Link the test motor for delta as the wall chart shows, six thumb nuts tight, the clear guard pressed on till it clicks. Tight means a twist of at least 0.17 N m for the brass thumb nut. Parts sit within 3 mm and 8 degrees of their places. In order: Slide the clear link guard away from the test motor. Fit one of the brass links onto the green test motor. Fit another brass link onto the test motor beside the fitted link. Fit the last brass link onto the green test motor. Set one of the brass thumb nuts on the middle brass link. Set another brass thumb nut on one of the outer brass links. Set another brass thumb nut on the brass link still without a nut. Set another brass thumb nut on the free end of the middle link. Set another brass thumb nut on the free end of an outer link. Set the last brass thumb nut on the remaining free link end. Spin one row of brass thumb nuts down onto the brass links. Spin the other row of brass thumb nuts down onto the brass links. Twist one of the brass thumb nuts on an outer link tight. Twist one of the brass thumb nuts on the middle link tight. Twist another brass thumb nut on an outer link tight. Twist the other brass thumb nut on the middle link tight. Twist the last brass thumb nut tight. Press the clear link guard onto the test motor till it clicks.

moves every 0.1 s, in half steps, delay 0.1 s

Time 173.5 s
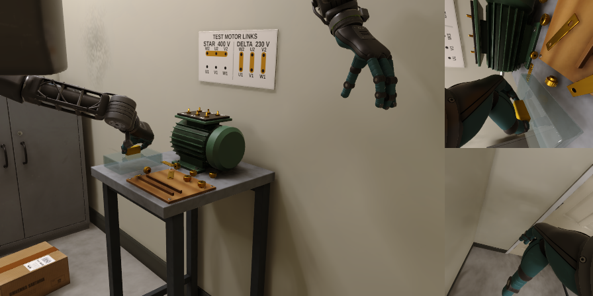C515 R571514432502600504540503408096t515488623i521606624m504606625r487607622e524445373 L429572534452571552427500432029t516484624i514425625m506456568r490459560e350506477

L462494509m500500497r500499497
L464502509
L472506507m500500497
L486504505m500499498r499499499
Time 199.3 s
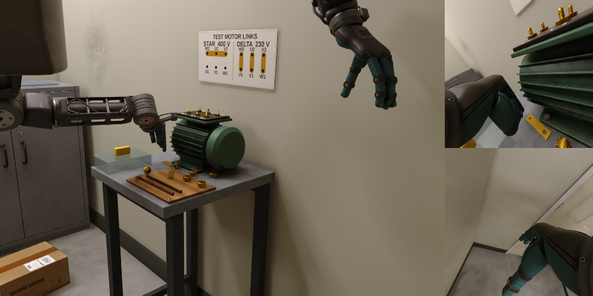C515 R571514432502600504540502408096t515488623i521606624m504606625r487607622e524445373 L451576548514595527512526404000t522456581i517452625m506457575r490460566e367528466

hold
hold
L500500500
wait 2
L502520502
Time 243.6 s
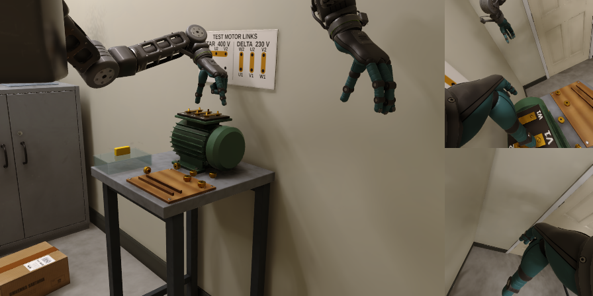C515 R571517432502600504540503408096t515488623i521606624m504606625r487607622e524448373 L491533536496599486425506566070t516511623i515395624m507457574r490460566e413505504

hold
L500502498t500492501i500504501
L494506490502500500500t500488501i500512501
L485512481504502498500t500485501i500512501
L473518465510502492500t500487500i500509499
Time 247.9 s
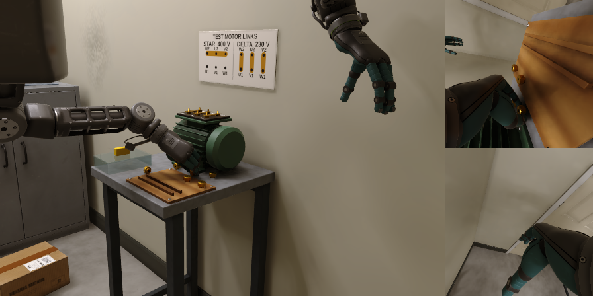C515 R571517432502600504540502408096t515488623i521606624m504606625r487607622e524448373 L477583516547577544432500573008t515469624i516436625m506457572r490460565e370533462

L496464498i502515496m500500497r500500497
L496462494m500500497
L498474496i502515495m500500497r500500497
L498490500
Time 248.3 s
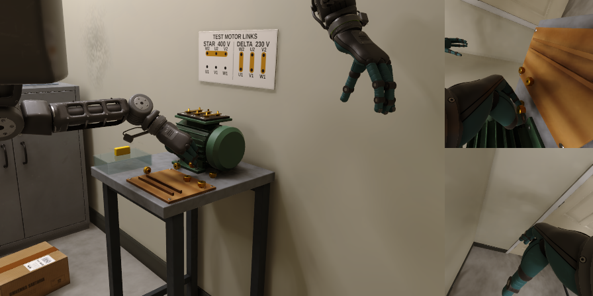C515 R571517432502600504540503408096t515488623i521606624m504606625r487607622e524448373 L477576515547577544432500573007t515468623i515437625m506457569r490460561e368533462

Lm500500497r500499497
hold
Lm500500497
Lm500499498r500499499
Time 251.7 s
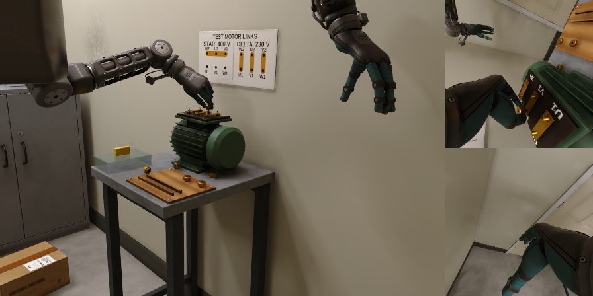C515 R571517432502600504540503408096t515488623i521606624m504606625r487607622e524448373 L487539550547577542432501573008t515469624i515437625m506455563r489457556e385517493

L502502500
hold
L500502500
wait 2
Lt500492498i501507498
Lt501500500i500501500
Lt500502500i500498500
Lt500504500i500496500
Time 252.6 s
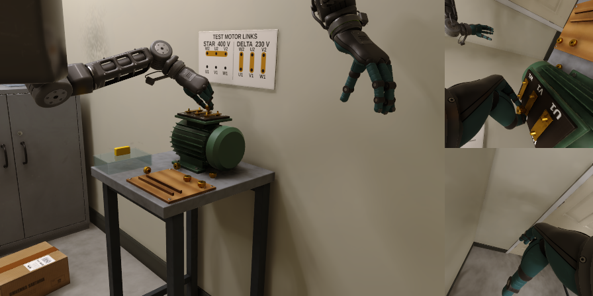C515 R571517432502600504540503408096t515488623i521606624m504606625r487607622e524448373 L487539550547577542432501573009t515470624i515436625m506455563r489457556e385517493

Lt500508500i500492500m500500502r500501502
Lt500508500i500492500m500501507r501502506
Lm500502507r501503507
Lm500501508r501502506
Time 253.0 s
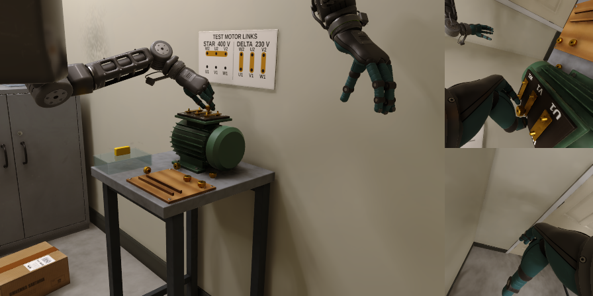C515 R571517432502600504540502408096t515488623i521606624m504606625r487607622e524448373 L487540550547578542432501573021t515478624i515428625m506456567r490459560e385518493

Lt500501501i500500501m500500505r500500504
Lm500500504r500500503
L498492498
L496482494m500500501
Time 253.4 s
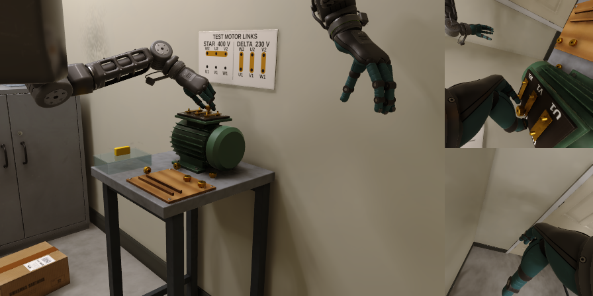C515 R571517432502600504540502408096t515488623i521606624m504606625r487607622e524448373 L487539550547578542432501573023t515479625i515427626m506457574r490460565e385518493

L491474480500498500500
L486474456500496500500
L483488429502490498500
L480508405504480496500
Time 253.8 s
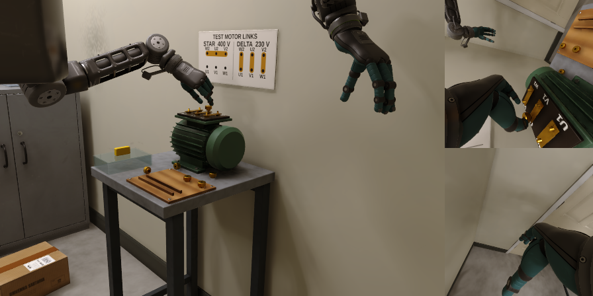C515 R571517432502600504540503408096t515488623i521606624m504606625r487607622e524448373 L485534543546577544430501572022t515479625i515427626m506457574r490460566e381517492

L480526395506472496500e441546416
L482540397508468496500e448550402
L484550403508466494500e460550389
L485560409508466494500e471550377
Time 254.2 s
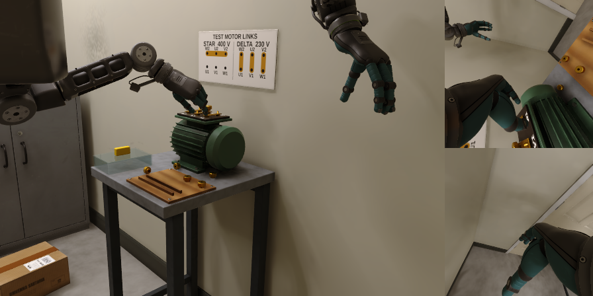C515 R571517432502600504540503408096t515488623i521606624m504606625r487607622e524448373 L481540523538573556417500555022t515479625i515427626m506457574r490460566e369526475

L487568414508466496500e487550362
L489576418510466498500e502544346
L489580426510466498500e504528352
L490586434510468498500e499510378
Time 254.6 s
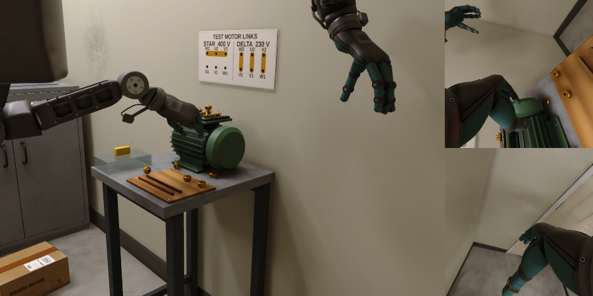C515 R571517432502600504540502408096t515488623i521606624m504606625r487607622e524448373 L477555505524569569405500532022t515479625i515427626m506457574r490460566e366536446

L490584448510472500500e497500412
L493578462508480500500e500496440
L497562478504486500500e503496464
L498544492e502498488
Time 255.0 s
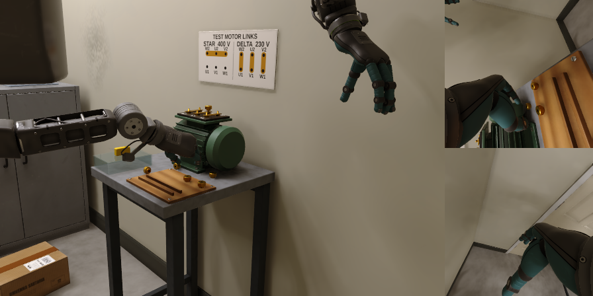C515 R571517432502600504540502408096t515488623i521606624m504606625r487607622e524448373 L475572495511565575401500514022t515479625i515427626m506457574r490460566e366537426

L500526500e498500506
L498512502e495500514
Le493498516
L500500500e493498518
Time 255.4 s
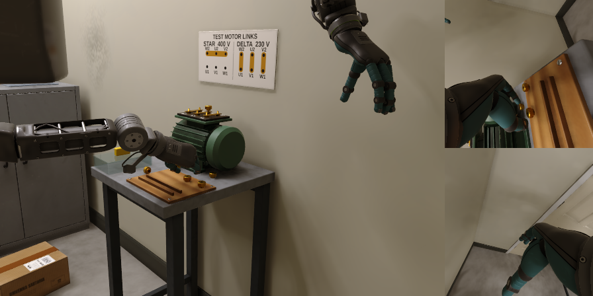C515 R571517432502600504540502408096t515488623i521606624m504606625r487607622e524448373 L475576495510564576401500513022t515479625i515427626m506457574r490460566e366537425

Le495498514
hold
hold
hold
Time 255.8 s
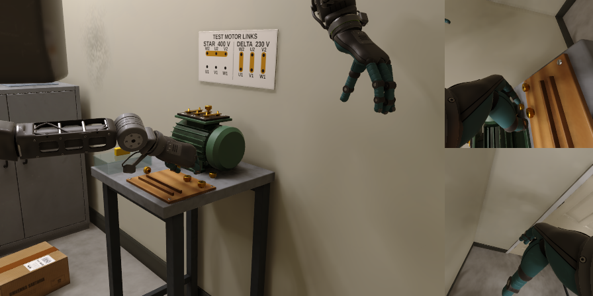C515 R571517432502600504540503408096t515488623i521606624m504606625r487607622e524448373 L475577495510564576401500513022t515479625i515427626m506457574r490460566e365537428

L500516512t501494500i500506500e497500520
L499528522e495500538
L499528522t500494500i500507500e499500530
L500520512t500495500i500507500e503502514
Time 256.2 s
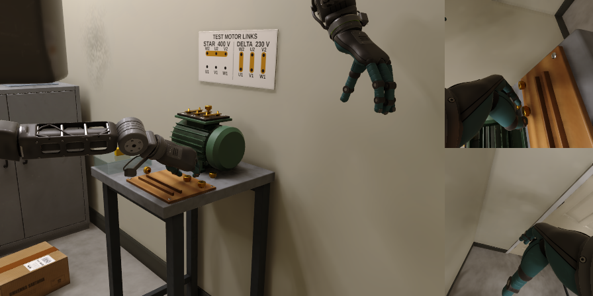C515 R571517432502600504540503408096t515488623i521606624m504606625r487607622e524448373 L475580498510564576401500513015t515474625i515432626m506457574r490460566e364537431

L502512502t499495500i500507500e502502504
Lt500495500i501507500e502500500
Lt500497499i500505499
Lt501491497i501510496m500500498r500500499
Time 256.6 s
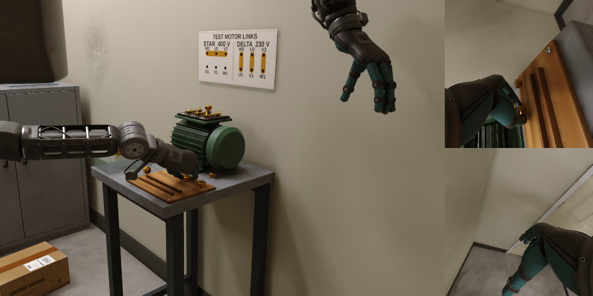C515 R571517432502600504540503408096t515488623i521606624m504606625r487607622e524448373 L475582498510564576401500513009t515471625i515438627m506457574r490460566e365537433

Lt502484495i503516494m500500497r500500497
Lt502481494i503517494m500500497
L500494500i503517494m500500497r500500497
L500488500m500500497r500500497
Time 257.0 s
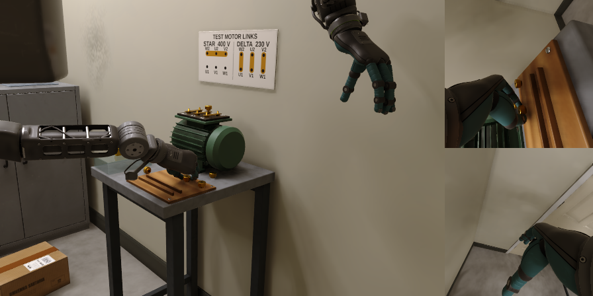C515 R571517432502600504540502408096t515488623i521606624m504606625r487607622e524448373 L475582498510564576401500513007t515470624i516439626m506457571r490460563e365537433

L500478498m500500497
L498470494m500500497r500500497
L498464492
L498464490t502483495m500500497r500499497
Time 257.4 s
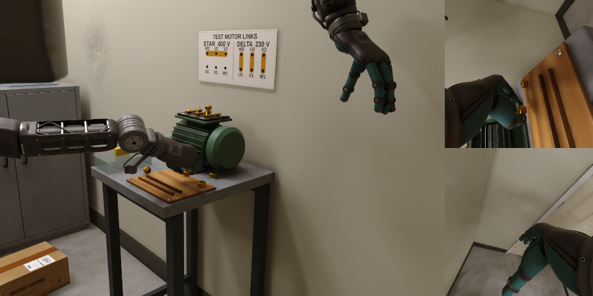C515 R571517432502600504540503408096t515488623i521606624m504606625r487607622e524448373 L475577497510564576401500513007t515469624i516439626m507456568r490460559e364536434

L500476494
L500490498m500500497
Lr500499499
hold
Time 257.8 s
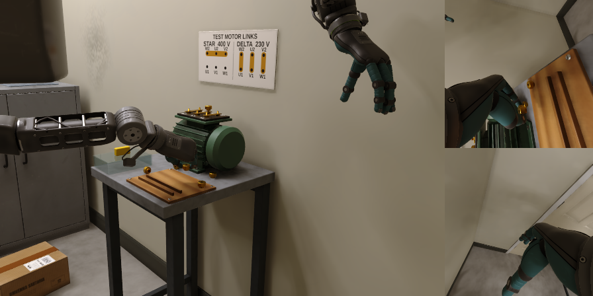C515 R571517432502600504540503408096t515488623i521606624m504606625r487607622e524448373 L475573496510565576401500513007t515469624i516439626m507456565r490459557e362535434

Lm500499499r500499499
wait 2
L500480504502498500500
L500460510500496500500
L501438526500494500500
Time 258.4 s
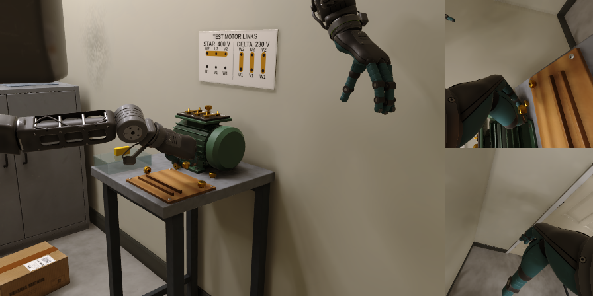C515 R571517432502600504540502408096t515488623i521606624m504606625r487607622e524448373 L475570497509564576401500512008t515469624i516439626m507455563r490458556e362535434

L502424542500490500500
L502418556500488500500
L505416566500486498500
L505420574500484498500
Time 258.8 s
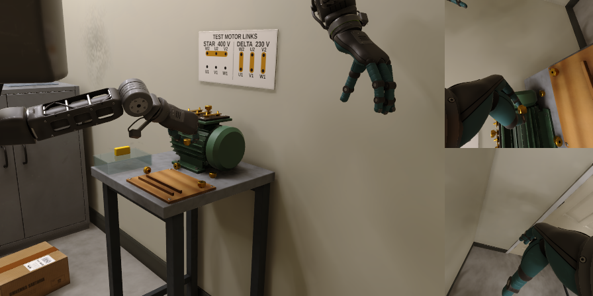C515 R571517432502600504540502408096t515488623i521606624m504606625r487607622e524448373 L475555506504564576400500505008t515469624i516439626m507455563r490458556e365537441

L507424580500482498500
L509432584500482500500
L511438588500484500500
L512448594500484500500
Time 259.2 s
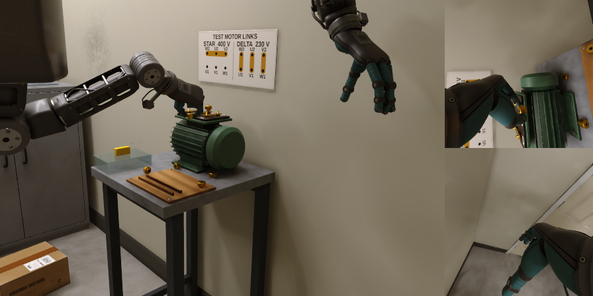C515 R571517432502600504540502408096t515488623i521606624m504606625r487607622e524448373 L476539524495565576400501492008t515469624i516439626m507455563r490458556e376539453

L512456600500484498500
L516470601500486498500
L518482601500488498500
L515500589502490500500
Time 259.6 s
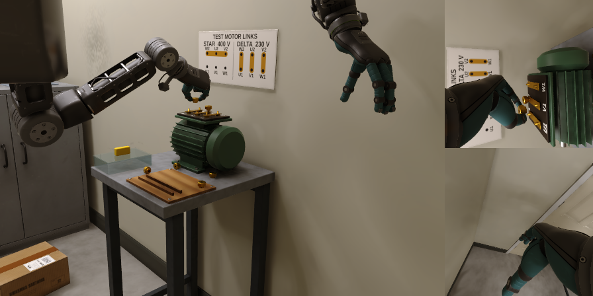C515 R571517432502600504540502408096t515488623i521606624m504606625r487607622e524448373 L478531545487565575402502482008t515469624i516439626m507455563r490458556e388538467

L513516570
L508526542500498500500
L505526518
L502518504t503483495r499499500
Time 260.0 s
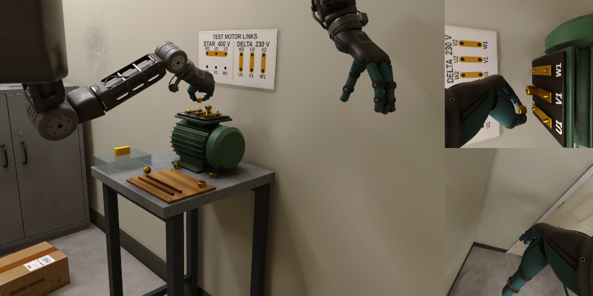C515 R571517432502600504540502408096t515488623i521606624m504606625r487607622e524448373 L481534558484565574403502478008t515469624i516439626m507455563r490458556e394535474

hold
hold
hold
L500500500
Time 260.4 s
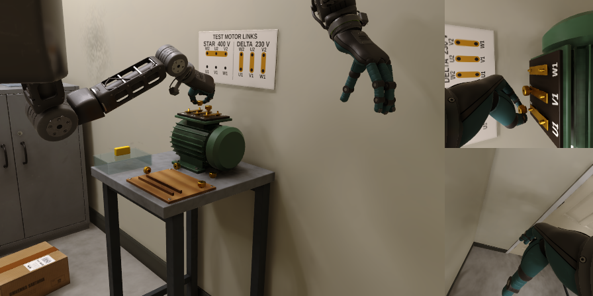C515 R571517432502600504540503408096t515488623i521606624m504606625r487607622e524448373 L481536558484565575403502478007t517469624i516439626m507455563r489457556e394535474

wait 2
L498506504
L498510506
L498512504
L498510500
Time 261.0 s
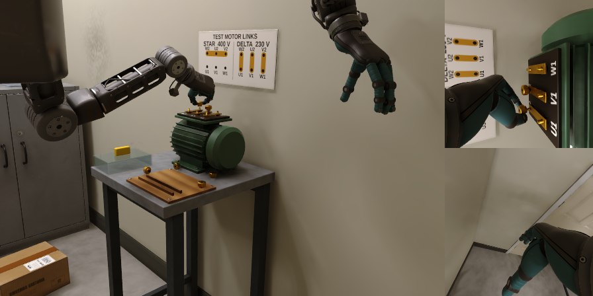C515 R571517432502600504540503408096t515488623i521606624m504606625r487607622e524448373 L481537559484565574403502478007t517469624i516439626m507455563r489457556e394535474

L500508498
L500506500
hold
L500502500
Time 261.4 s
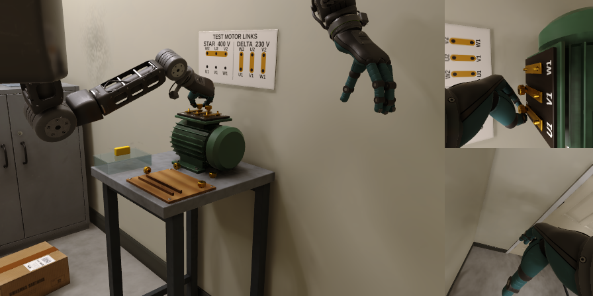C515 R571517432502600504540502408096t515488623i521606624m504606625r487607622e524448373 L480539559484565575403502478007t517469624i516439626m507455563r489457556e394536473

hold
hold
Lt501484495
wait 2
Lt500492498i501509497
Lt501500500i500501500
Lt500502500i500498500
Lt500504500i500496500
Lt500510500i500489500m500500502r500501502
Lt500510500i500489500m500501505r501502506
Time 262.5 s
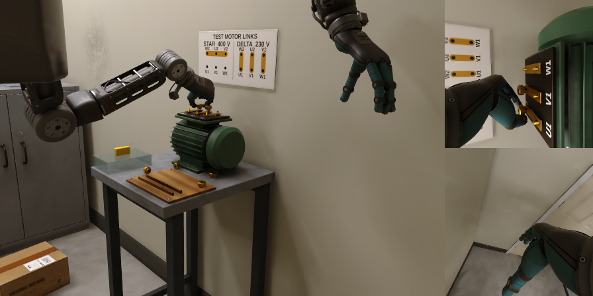C515 R571517432502600504540503408096t515488623i521606624m504606625r487607622e524448373 L480539559484565574403502478012t516473624i516435626m507455563r489457556e394536473

Lt500505500i500493500m500500506r501503507
Lt499501500m500500506r500502506
Li499501500m500500506r500501504
Lr500500503
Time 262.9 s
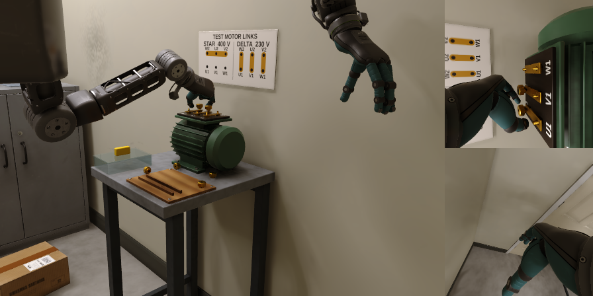C515 R571517432502600504540503408096t515488623i521606624m504606625r487607622e524448373 L480539559484565575403502478024t515480624i516426626m507456570r490460564e394536473

hold
hold
L500494498m499500501
L502482492
L505470472
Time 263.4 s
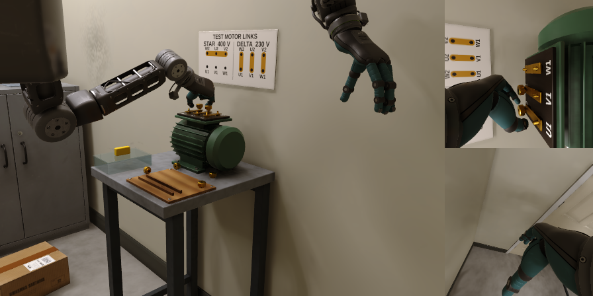C515 R571517432502600504540503408096t515488623i521606624m504606625r487607622e524448373 L480539558484565575403502478023t515480624i515427626m507456574r490460566e394536473

L510464444
L513476417500504500500
L512494401500508500500
L510514394500514500500e476520451
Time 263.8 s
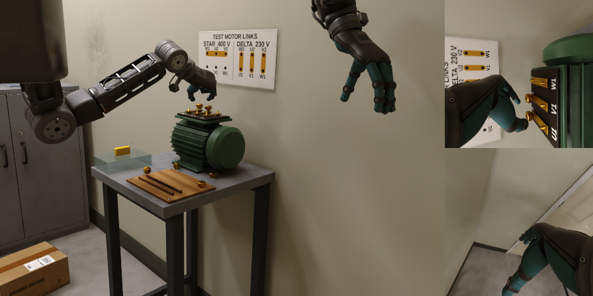C515 R571517432502600504540503408096t515488623i521606624m504606625r487607622e524448373 L482533548485565575402502479023t515480624i515427626m506456574r490460566e394537470

L508528394500518502500e466518447
L506538396500522502500
L504546400500524502500
L502554404500526502500
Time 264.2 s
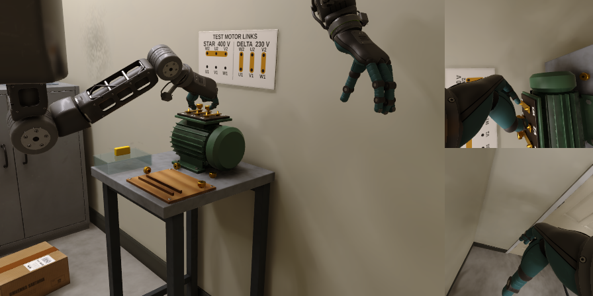C515 R571517432502600504540502408096t515488623i521606624m504606625r487607622e524448373 L485537525494564576400502491023t515480624i515427626m506456574r490460566e387540460

L500560406500526500500
L499566410500526500500
L495570414500526502500
L495574420500524502500
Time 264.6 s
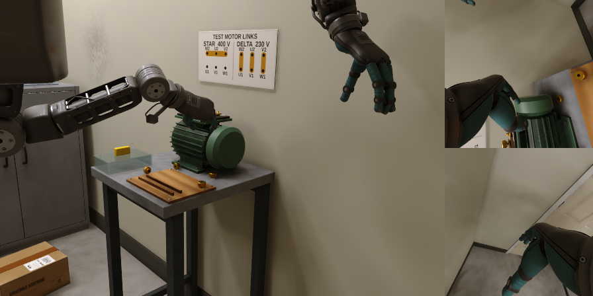C515 R571517432502600504540503408096t515488623i521606624m504606625r487607622e524448373 L485550505508564576401501510023t515480624i515427626m506456574r490460566e374539450

L495578426500522500500
L496580436500518500500
L496574448500514500500
L497560466498508500500
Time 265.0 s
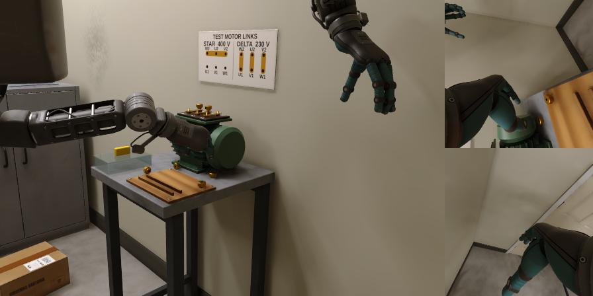C515 R571517432502600504540503408096t515488623i521606624m504606625r487607622e524448373 L485566489520564574403500526023t515480624i515427626m506456574r490460566e365536444

L499542484498504500500
L502526496
hold
L500502502
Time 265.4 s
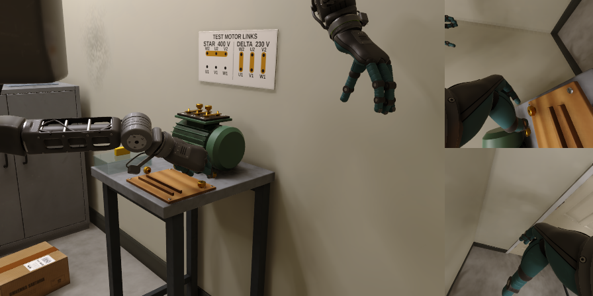C515 R571517432502600504540502408096t515488623i521606624m504606625r487607622e524448373 L485576484523564573404500530023t515480624i515427626m506456574r490460566e364536440

hold
hold
L500500500
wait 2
L502518506t500495500i500507500
L504532512
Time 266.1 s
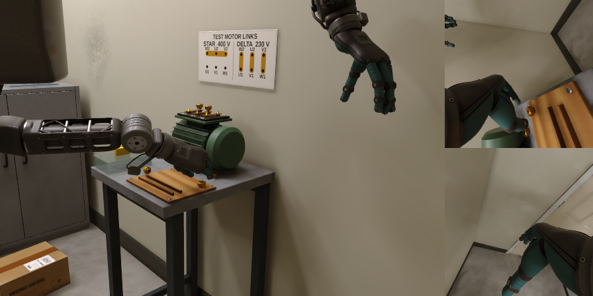C515 R571517432502600504540502408096t515488623i521606624m504606625r487607622e524448373 L485576485523564573404500530023t515480624i515427626m506456574r490460566e364536440

L506530512t500495500i500508499
L504520508t500495500i500508499
L502512504t500496500
Lt500496500i500505500
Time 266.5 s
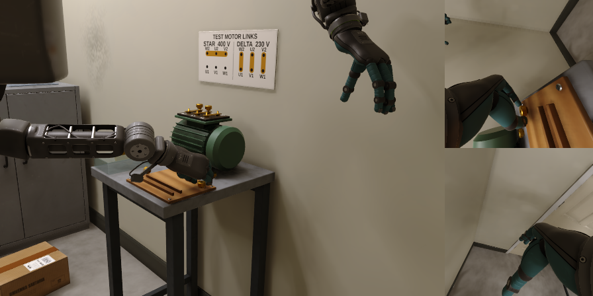C515 R571517432502600504540502408096t515488623i521606624m504606625r487607622e524448373 L486582487523564573404500530013t515474624i515436625m506456574r490460566e366537441

Lt500498500i500501500
Lt501494498i501505498m500500499r500500499
Lt501488496i502512496m500500497r500500497
Lt502483495i503516494
